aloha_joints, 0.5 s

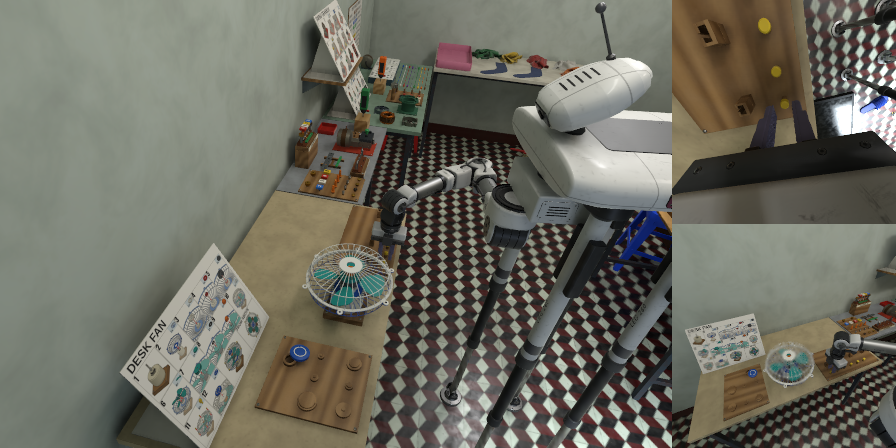R joints 98 85 -97 135 -98 88 -41, 535 -169 50, 1 0 -100, -98 20 -1, 23. Torso joints 647. Base. Camera 732 970 1044, -1 -79 -61, -100 -2 5
[1.709, 1.491, -1.687, 2.356, -1.715, 1.535, -0.712, 0.21, 0.647, 0.000, 0.000, 0.000]

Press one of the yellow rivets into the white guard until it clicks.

[1.709, 1.475, -1.714, 2.348, -1.746, 1.526, -0.716, 0.21, 0.647, 0.000, 0.000, 0.000]
